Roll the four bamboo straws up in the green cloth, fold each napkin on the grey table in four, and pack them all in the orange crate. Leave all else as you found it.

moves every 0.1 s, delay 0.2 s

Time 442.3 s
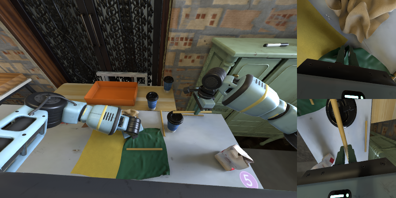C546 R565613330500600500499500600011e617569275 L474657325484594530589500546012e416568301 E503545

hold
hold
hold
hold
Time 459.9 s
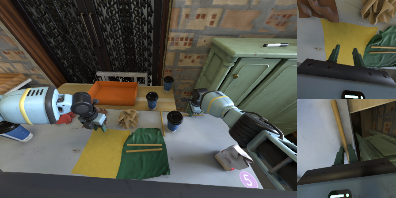C546 R580660360500600500505500600014e588581287 L434630317500600500598500482040e374547278 E503545

hold
hold
R500488500500500500497
R500475500500500500497
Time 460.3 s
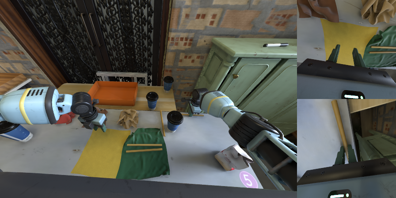C546 R580660360500600500505500600011e588581287 L434630317500600500598500482040e374547278 E503545

R501469501501500501497
R500471500500500501497
R499469498499500500497e516486499
R497466497500500500497e516484499
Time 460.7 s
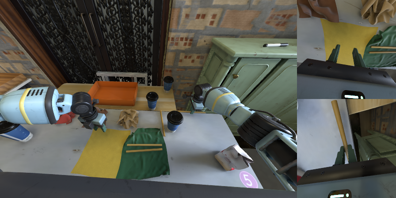C546 R580650360500600500505500600011e594579286 L434630317500600500598500482040e374547278 E503545

R498466496500500500497e515485498
R498465497500500500497
R497467495499500500497
R496465495500499501497
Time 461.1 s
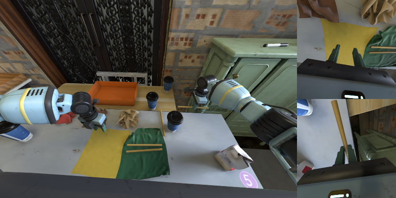C546 R579637359500600501505499600011e601572285 L434630317500600500598500482040e374547278 E503545

R490469486500498500497
R484473476499497500497
R480473472499497500497
R478475472499497500497
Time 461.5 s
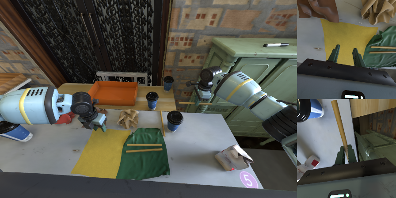C546 R576621354500600500503500600011e606567284 L434630317500600500598500482040e374547277 E503545

R473486473
R468496475500499500497
R465501476
R465502477499500500497e494503503
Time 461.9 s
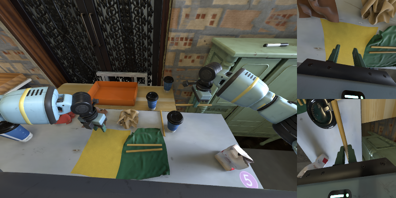C546 R565613342501600500500500600011e611566281 L434630317500600500598500482040e374547278 E503545

R465502477
R465502476
R465502476500500501497
R465501477500500501497
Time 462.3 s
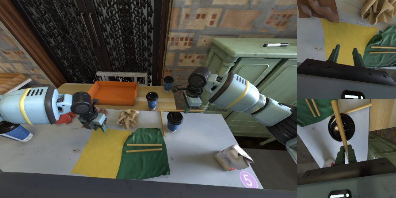C546 R550614332501600500500500600011e609568282 L434630317500600500598500482040e374547278 E503545

R465501476499500500497
R465504477499500500497
R464513483500500500497
R463522488500500500497
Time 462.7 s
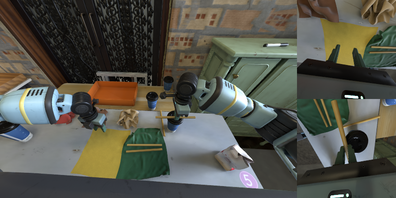C546 R535614322500600500500500600011e603571285 L434630317500600500598500482040e374547278 E503545

R463526490500500500497
R463526491
R462525491
R463526491500500500497e469511504
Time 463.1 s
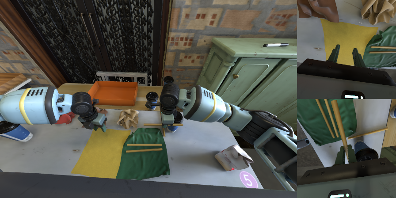C546 R519624316500600500500500600011e592577288 L434630317500600500598500482040e374547277 E503545

R463526491500500500497
R464527491500500500497
R474531493500500500497
R484535496500500501497
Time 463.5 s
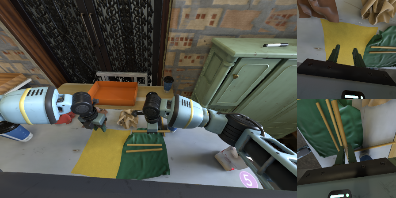C546 R503635312500600499500501600011e578583290 L434630317500600500598500482040e374547278 E503545

R489537498501500501497
R490535498501500500497
R493521498500500500497
R498507499500500500497
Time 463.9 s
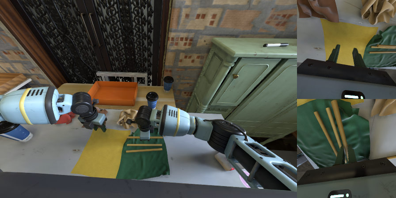C546 R495650311500600500500500600011e569589287 L434630317500600500598500482040e373547278 E503545

R500500500501500500497
hold
hold
R501505500
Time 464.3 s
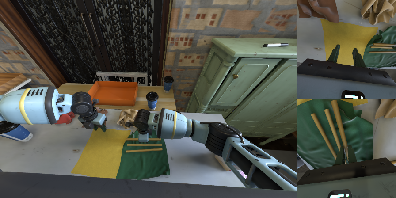C546 R494654310500600500500500600011e567592286 L434630317500600500598500482040e374547278 E503545

R502510500
R503513499500500500497
R503512499500500500505
R502508500
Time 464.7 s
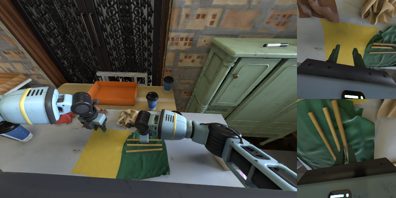C546 R495656310500600500500500600011e567593286 L434630317500600500598500482040e374547278 E503545

R500503500500500500503
hold
hold
hold
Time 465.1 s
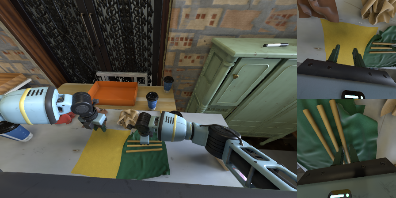C546 R495659310500600500500500600019e567594285 L434630317500600500598500482040e374547278 E503545

hold
hold
R500481500
R500466501500501500500
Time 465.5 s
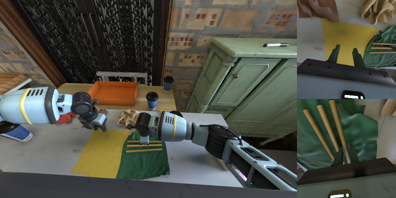C546 R495659310500600500500500600019e567594285 L434630317500600500598500482040e374547278 E503545

R502470507500507500500e504486508
R503485512499514500500
R503490515500517500500
R503491514500517500500
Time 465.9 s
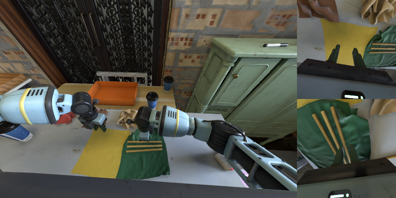C546 R496649312500600500507500600019e569590287 L434630317500600500598500482040e374547278 E503545

R504491514500516500500
R504491514500516500500
R503491515500517500500
R503491515500517500507
